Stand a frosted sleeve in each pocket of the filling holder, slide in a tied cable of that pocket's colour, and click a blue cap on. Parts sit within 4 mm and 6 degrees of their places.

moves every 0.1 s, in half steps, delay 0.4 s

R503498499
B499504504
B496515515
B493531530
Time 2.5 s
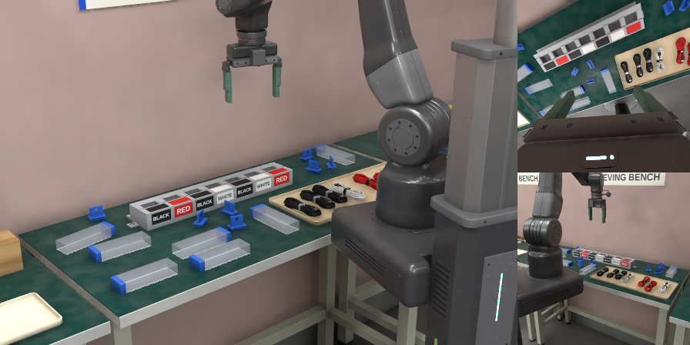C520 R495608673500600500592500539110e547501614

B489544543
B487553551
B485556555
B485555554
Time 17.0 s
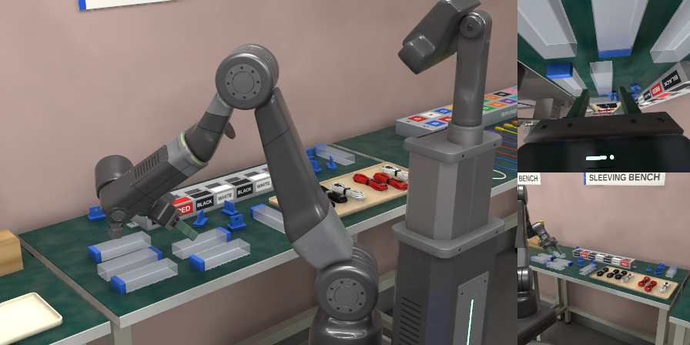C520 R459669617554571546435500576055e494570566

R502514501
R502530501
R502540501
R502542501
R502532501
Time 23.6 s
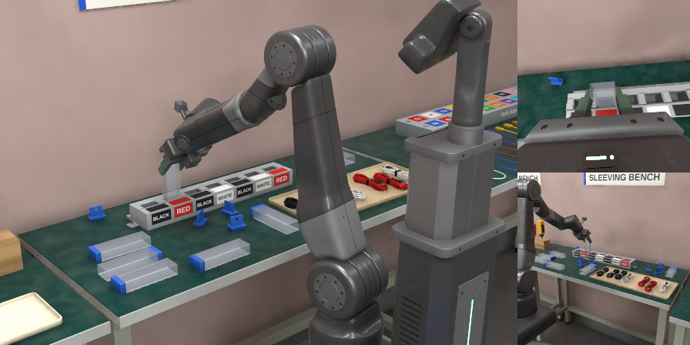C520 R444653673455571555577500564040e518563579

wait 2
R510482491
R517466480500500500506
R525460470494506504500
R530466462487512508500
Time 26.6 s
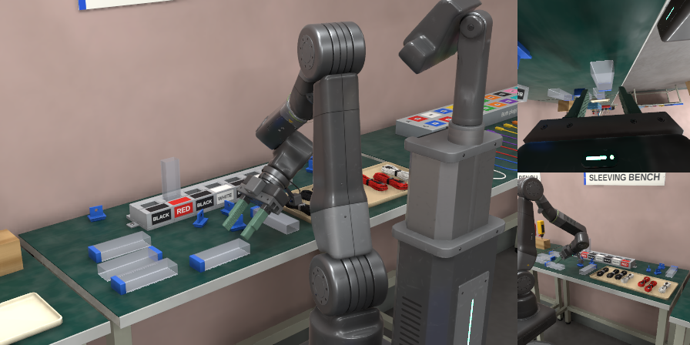C520 R485668615441564451564500424055e532562582

R501530496
R501542498500502500500
R501542498
R501532498
R500518500
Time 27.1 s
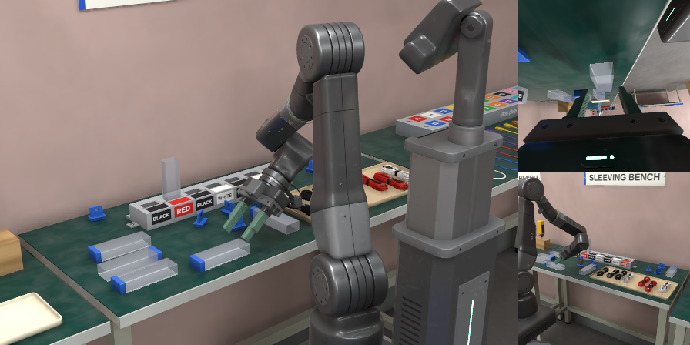C520 R485672615441564451564500423055e531562584

R500508500
hold
hold
R501498498500500500483
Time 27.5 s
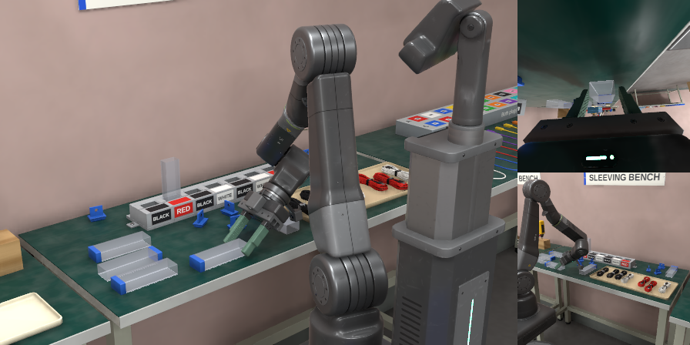C520 R486679615441564451564500423055e529564590

hold
hold
R500500500
hold
hold
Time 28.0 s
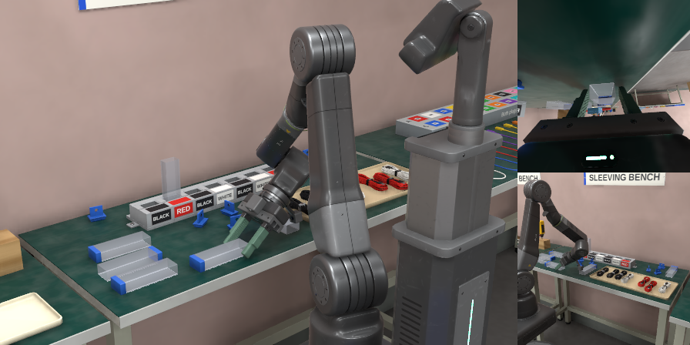C520 R486679615441564451564500423054e529564590

R498480499
R500460500504498499500
R499454504516494501500
R498458512528488503500
R494460523543480504500
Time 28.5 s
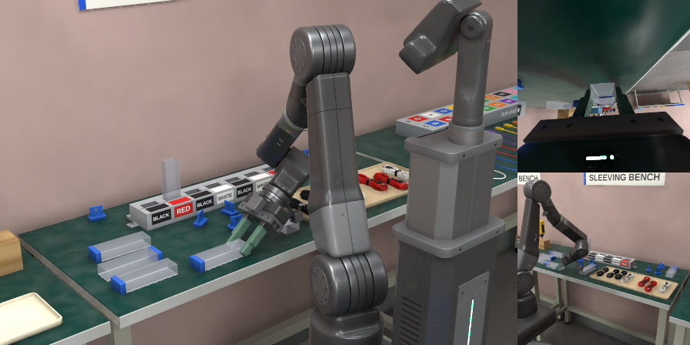C520 R486679615441564451564500423040e530564589

R490460537556474502500
R486458548563468502500
R483458556563466500500
R481456561564466498500
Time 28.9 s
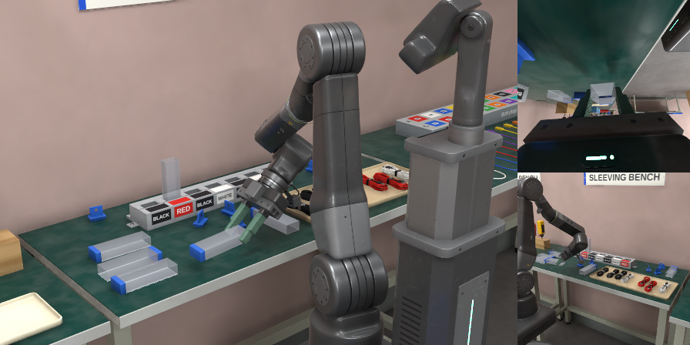C520 R485669617443570457569512428040e534560576

R478456564565464496500
R477456568563464496500
R474454571561462493500
R473454573562462491500
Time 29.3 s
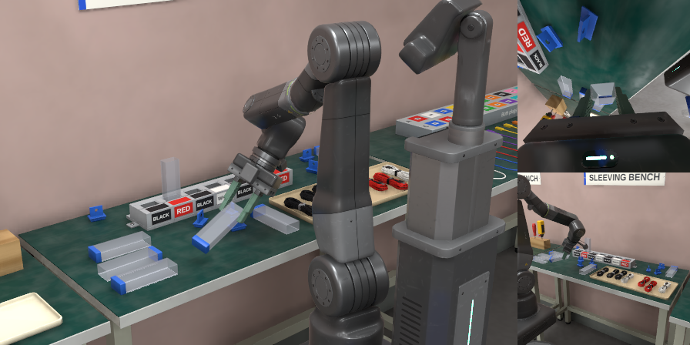C520 R482660628450584481582540459040e538559564

R470456576563462489500
R469458578561462487500
R467458580560462484500
R467462580556464483500
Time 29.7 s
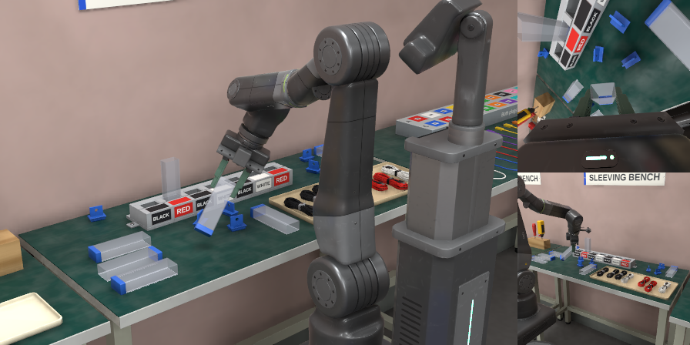C520 R476650643455589508589545505040e539559562

R466468577553466482500
R465478573541474484500
R466484569529484489500
R466496564515492494500
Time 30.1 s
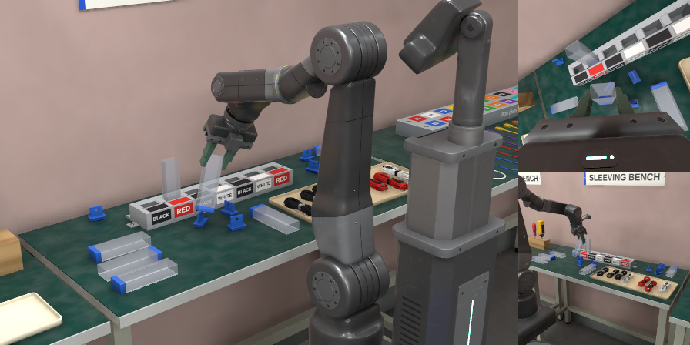C520 R469641660457583535585524547040e536559564

R466506558504500499500
R475514542500502500500
R486518523
R496512507
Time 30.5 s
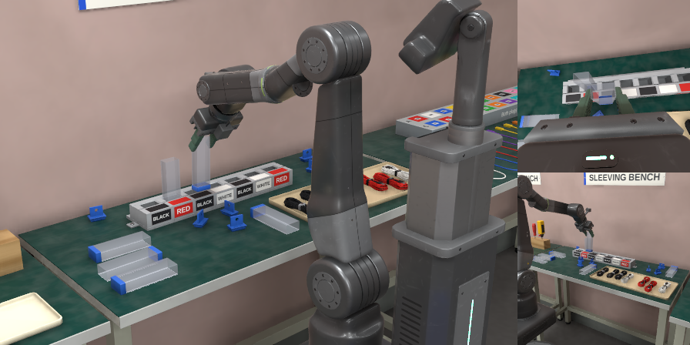C520 R462637675458576549577501564040e529560573

hold
hold
hold
hold
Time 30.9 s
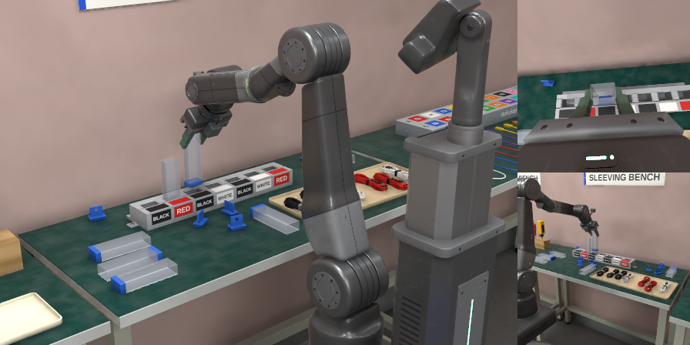C520 R456640683459576549577500564040e524562579

R500512500
R500524500
R500532500
R502530501
R503530499
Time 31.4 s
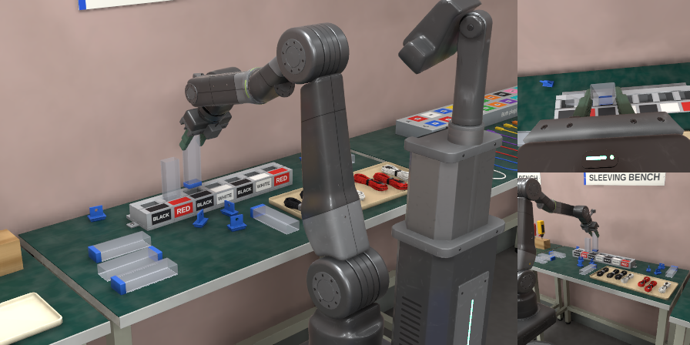C520 R457640683458576550577500564040e524562579

R501530498
R501526498
R501518498
R501508498
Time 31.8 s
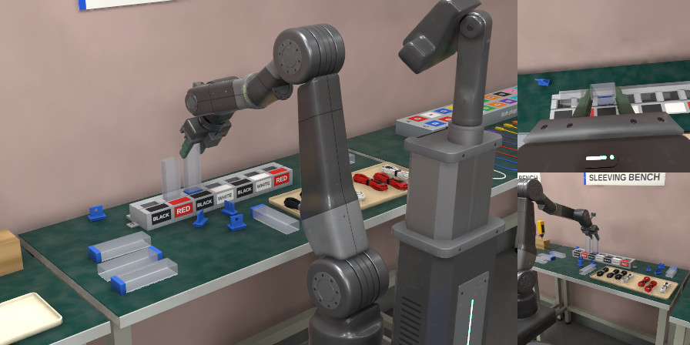C520 R456647683458576550577500564040e522563582

hold
hold
R503498499500500500509
hold
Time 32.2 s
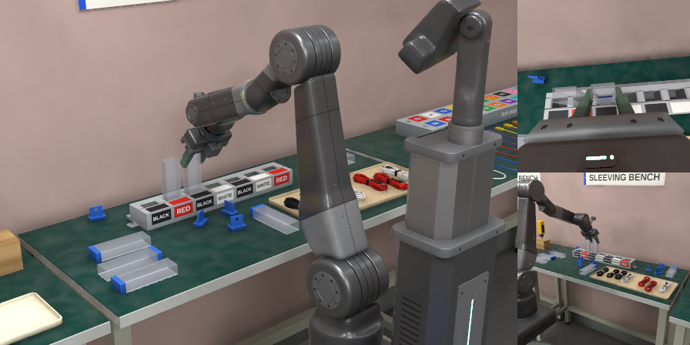C520 R456652683458576550577500564040e521564583

hold
hold
hold
hold
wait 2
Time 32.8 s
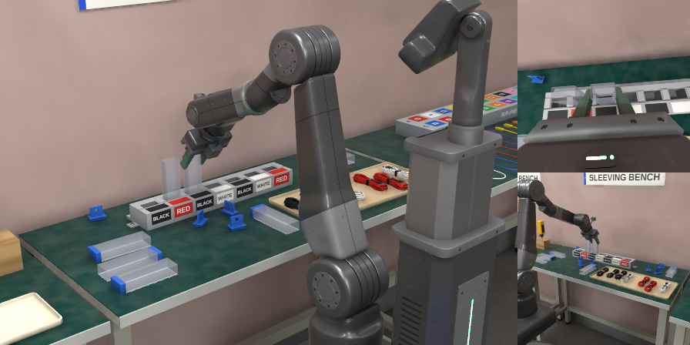C520 R457652683459576550577500564049e521564583

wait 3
R508480490
R515462480498502499506
R522456467494506504500
R521466456490510511500
R520482435476520521500
R516498415461528527500
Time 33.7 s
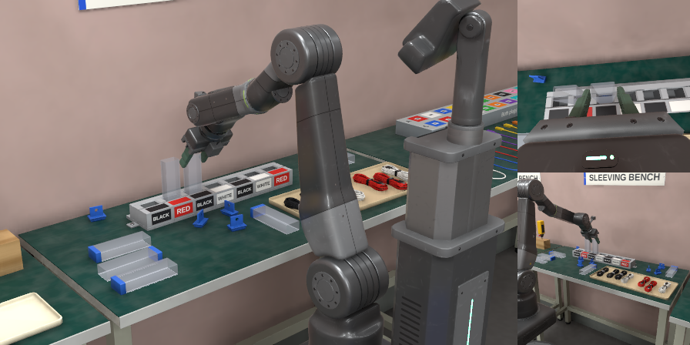C520 R458648681459577549577500564049e523562580

R509512399450532530500
R498522392441534531500
R491528389437534530500
R486528390435532524500
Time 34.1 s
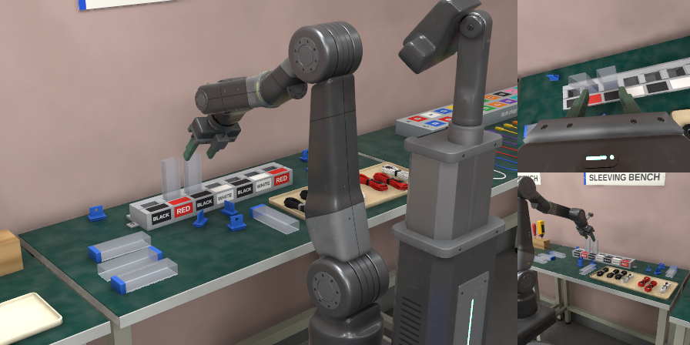C520 R462644668455578542584521550055e531560570

R482530391432530521500
R479532392430530519500
R477532393430530514500
R474532394429528510500
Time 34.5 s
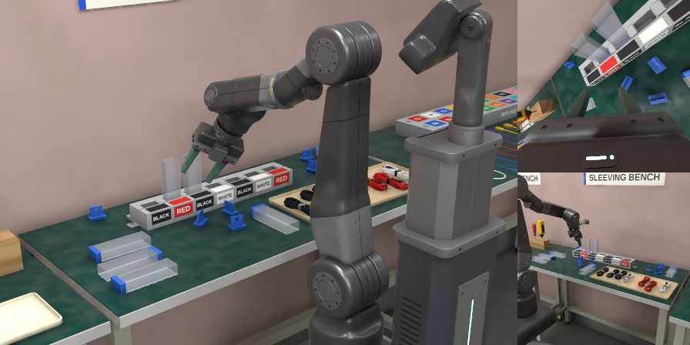C520 R461649645446582519584553511055e537559564

R473530398429524505500
R474530403425522502500
R472530406427522498500
R472530413430520495500
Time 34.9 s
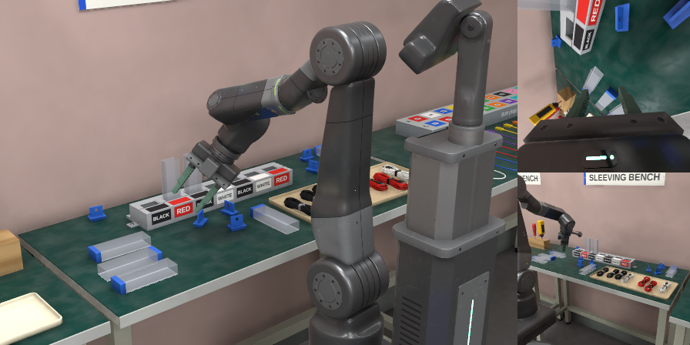C520 R456656622438578491575555464055e537559563

R477526425439516492500
R481524439448512491500
R487524456465506492500
R493522472479500493500
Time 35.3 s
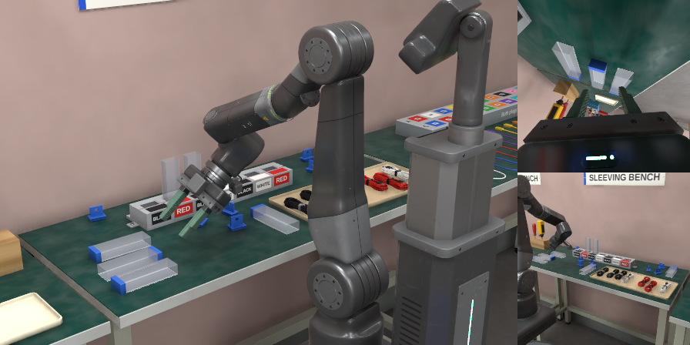C520 R451662602435566463566526430055e531560569

R496514486491498497500
R499504497496500499500
R502500501
hold
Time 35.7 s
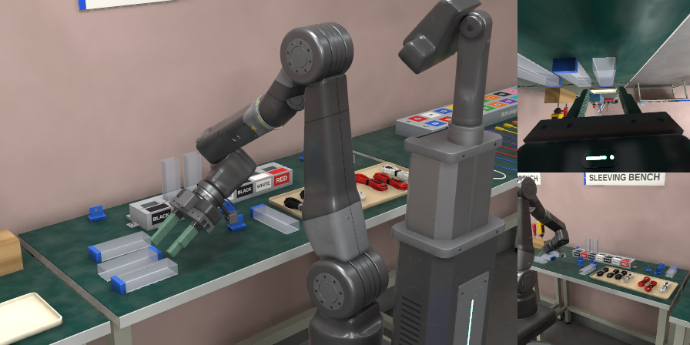C520 R448668592436558449563501423055e524561575

hold
hold
R502514501
R502530501
R502542501
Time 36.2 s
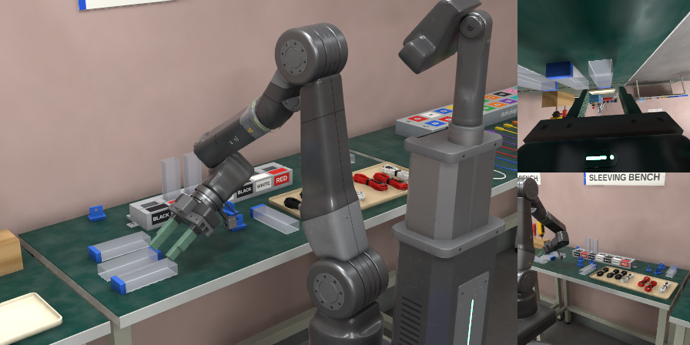C520 R448668592437558448563500423055e523562576

R503542499
R503532499
R500520500
hold
hold
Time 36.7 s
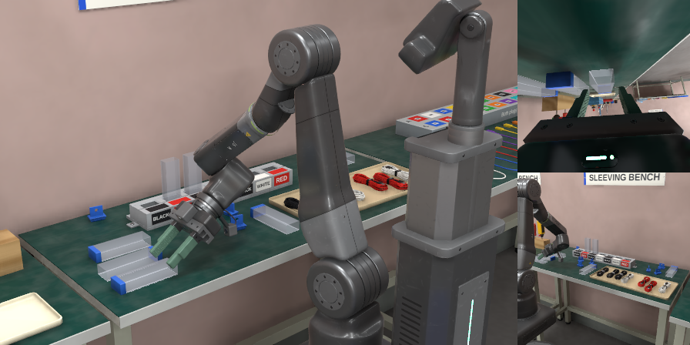C520 R448675592437557448563500423055e518564581

R503498499502500501482
hold
hold
hold
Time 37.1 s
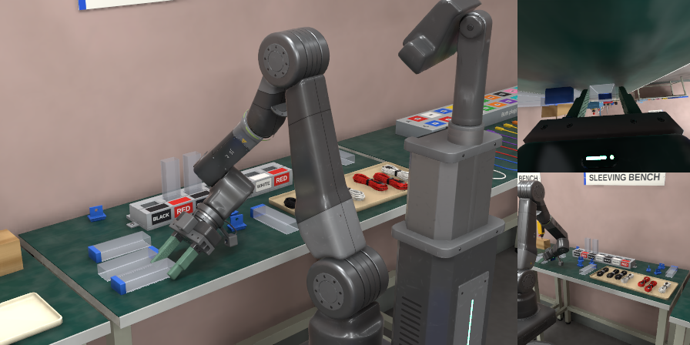C520 R448679592437557448563500423055e516565583

hold
hold
hold
hold
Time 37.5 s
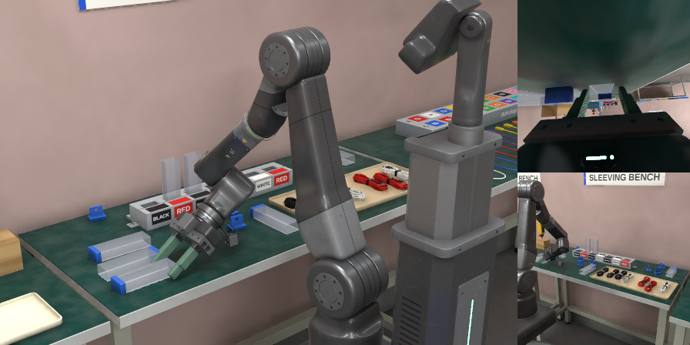C520 R448679592437558448563500423055e516565583

hold
hold
R500478500
R499456502502500501500
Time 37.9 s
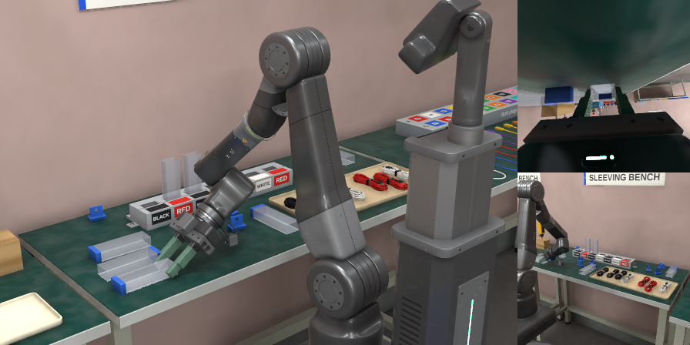C520 R448679592437558448563500423040e516565583

R498448512517492506500
R494450525535482510500
R494448542551474511500
R496444556564470511500
R499442565571468509500
R498442573571468507500
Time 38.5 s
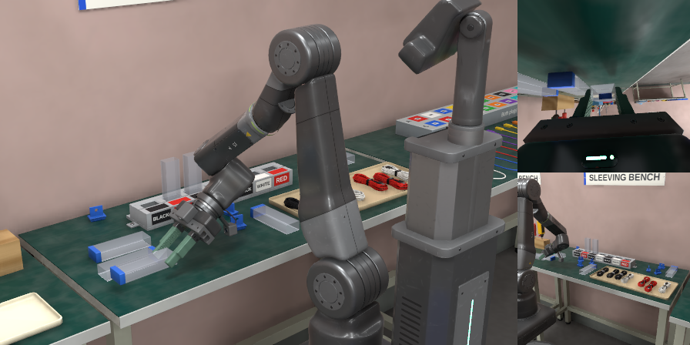C520 R447670594437560451566509426040e523562575

R498440580571468503500
R497440583572468499500
R493442589571468495500
R489444595570468492500
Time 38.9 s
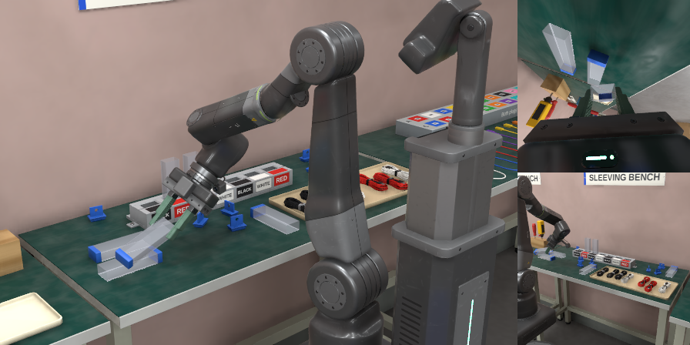C520 R447658606441575470578543455040e533559566

R482450604570466486500
R477458606570466481500
R468470607567466476500
R464482606562466472500
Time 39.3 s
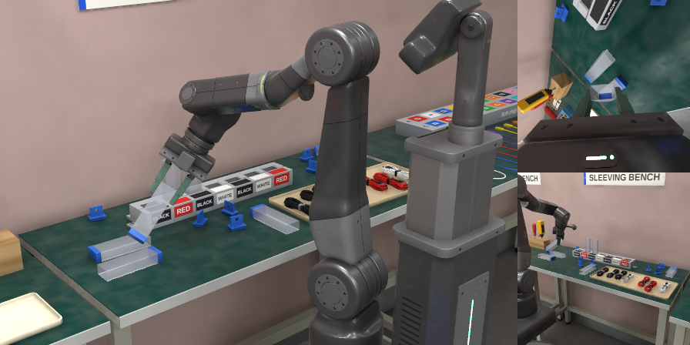C520 R445646625446584498584554503040e535559563

R460496592553470474500
R464508575540476475500
R474518552525484483500
R483520532512492489500
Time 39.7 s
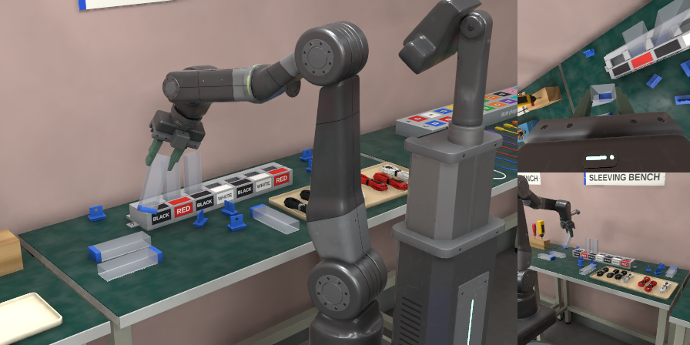C520 R440637647455585529584528547040e527560569

R494512513
R499504502
hold
hold
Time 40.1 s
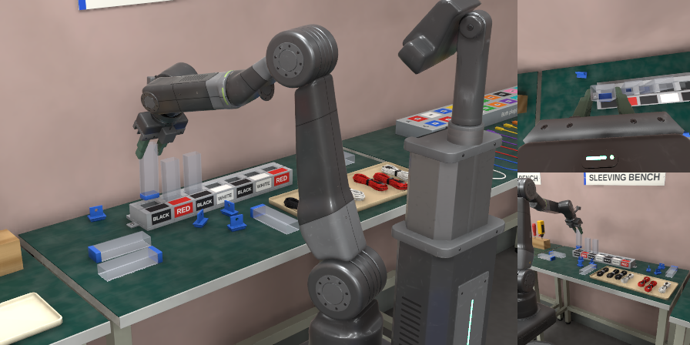C520 R432639662462582543577502564040e517563575

hold
R502512501502500501500
R502524501504500501500
R502530501
R503530499
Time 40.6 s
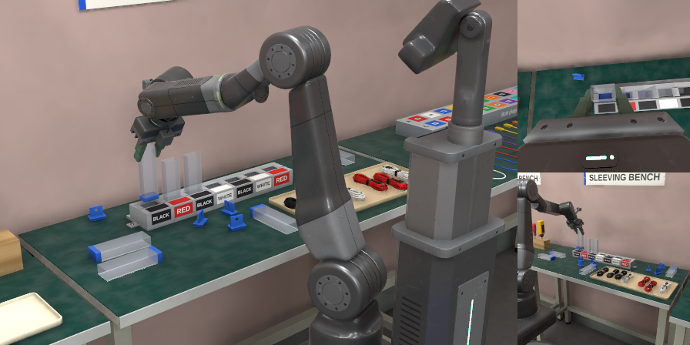C520 R432640663463582544577500564040e516563576

R503532499
R501532498
R501526498
R503518499
